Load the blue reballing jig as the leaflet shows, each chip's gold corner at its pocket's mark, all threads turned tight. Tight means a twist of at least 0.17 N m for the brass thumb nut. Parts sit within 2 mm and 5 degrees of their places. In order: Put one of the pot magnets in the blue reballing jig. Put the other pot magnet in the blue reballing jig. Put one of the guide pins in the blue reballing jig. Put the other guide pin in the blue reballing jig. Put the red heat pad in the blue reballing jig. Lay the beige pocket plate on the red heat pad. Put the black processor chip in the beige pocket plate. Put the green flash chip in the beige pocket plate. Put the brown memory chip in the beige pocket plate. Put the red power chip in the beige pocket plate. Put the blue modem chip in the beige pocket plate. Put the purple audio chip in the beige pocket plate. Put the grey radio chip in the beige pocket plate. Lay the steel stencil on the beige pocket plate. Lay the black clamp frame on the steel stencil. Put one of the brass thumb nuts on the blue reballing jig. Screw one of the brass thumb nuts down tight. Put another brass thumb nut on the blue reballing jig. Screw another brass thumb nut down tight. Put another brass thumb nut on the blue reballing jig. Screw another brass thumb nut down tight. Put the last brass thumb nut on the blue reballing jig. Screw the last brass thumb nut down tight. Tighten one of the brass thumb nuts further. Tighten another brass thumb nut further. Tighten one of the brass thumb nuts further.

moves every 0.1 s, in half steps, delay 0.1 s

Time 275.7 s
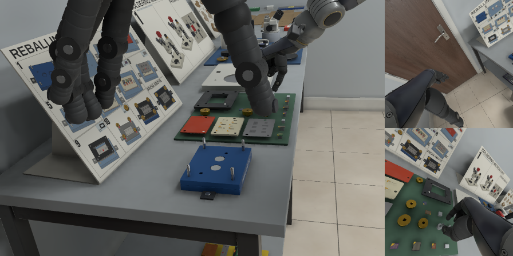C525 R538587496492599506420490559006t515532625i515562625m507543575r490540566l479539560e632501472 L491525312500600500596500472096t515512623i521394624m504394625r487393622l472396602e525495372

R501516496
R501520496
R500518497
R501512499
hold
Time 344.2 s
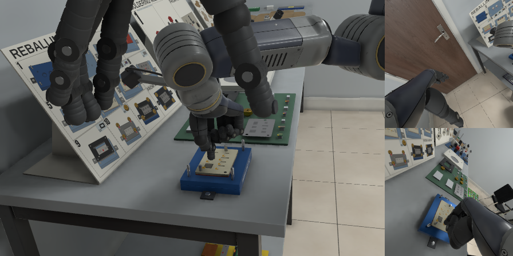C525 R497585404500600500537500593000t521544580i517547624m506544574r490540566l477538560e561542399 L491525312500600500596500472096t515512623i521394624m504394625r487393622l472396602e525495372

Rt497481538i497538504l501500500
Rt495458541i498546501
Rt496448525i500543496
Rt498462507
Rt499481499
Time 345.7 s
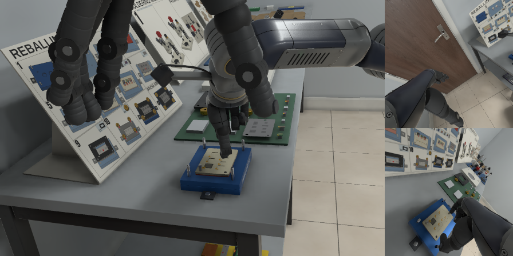C525 R503584410500600499483501599031t516514610i516578610m506544574r490540566l478538560e580549409 L491525312500600500596500472096t515512623i521394624m504394625r487393622l472396602e525495372

R528500526500436500500t501511496i502490497
R528500526500436500500t501510499i502488500
R526500525499436501500t501509500i501489500
R525500526500436503500i500495500
R528500526500436500500t500504500i500497500
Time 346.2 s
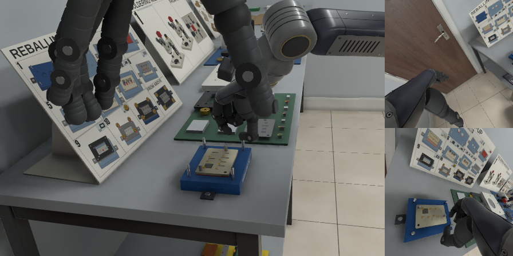C525 R510584417500600499430501571010t517528607i518563608m506544574r490540566l478538560e604550415 L491525312500600500596500472096t515512623i521394624m504394625r487393622l472396602e525495372

R528500526500436500500t499500500l501501499
R526500525500436500500t500501497i502491496m500500498r500500498l501501498
R528500526500436500500t500501500i500499500m501500500r500501500l501500500
R526498527500436500500t501505498i501495498m500500499r500500499l500500499
R526498527500434500500t500499501i499504502m500500501r500500501l500500501
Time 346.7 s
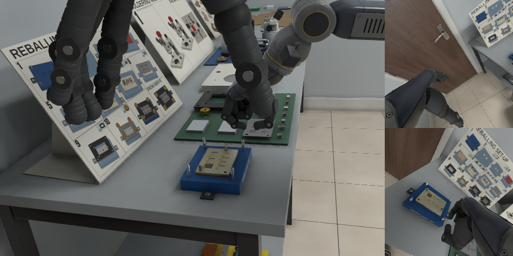C525 R517584425502600500402502519005t517531606i518559607m507544574r490540566l479539559e618547414 L491525312500600500596500472096t515512623i521394624m504394625r487393622l472396602e525495372

R526500525500434500500t500501501e501500501
R525500523500434500500t500500501
R525500523500434500500
R525498523499434501500
R528498523500436500500
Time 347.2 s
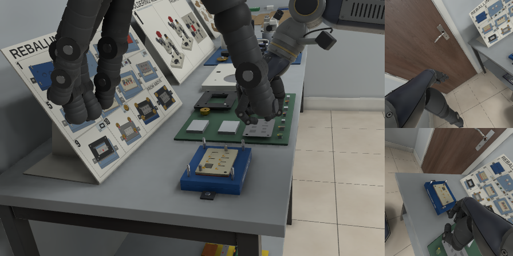C525 R524584432501600500409501459005t517533606i518562608m506544574r490540566l479539560e613548412 L491525312500600500596500472096t515512623i521394624m504394625r487393622l472396602e525495372

R528500523500436500500
R526500525500434500500
R525500523500434500500
R525500523500434497500
R525514520500442497500
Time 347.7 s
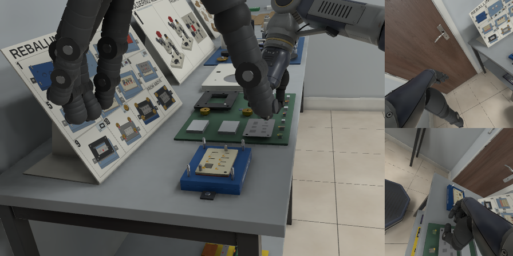C525 R530585438499600501444500417005t517533606i518562608m506544574r490540566l479539560e595550409 L491525312500600500596500472096t515512623i521394624m504394625r487393622l472396602e525495372

R522534518501452499500
R516544512503470497500
R506538505501488499500
R501524501
R501508499
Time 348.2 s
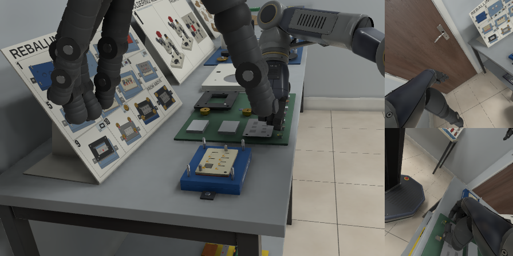C525 R533594441500600501471501404005t517533606i518562608m506544574r490540566l479539560e584550409 L491525312500600500596500472096t515512623i521394624m504394625r487393622l472396602e525495372

hold
hold
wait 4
R500498497
hold
hold
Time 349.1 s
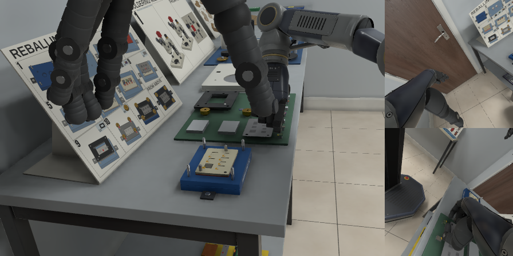C525 R533594441500600501471501404005t517533606i518562608m506544574r490540566l479539560e584550409 L491525312500600500596500472096t515512623i521394624m504394625r487393622l472396602e525495372

R501510499500498500500
R503522497
R503522497
R501514499
R501506499
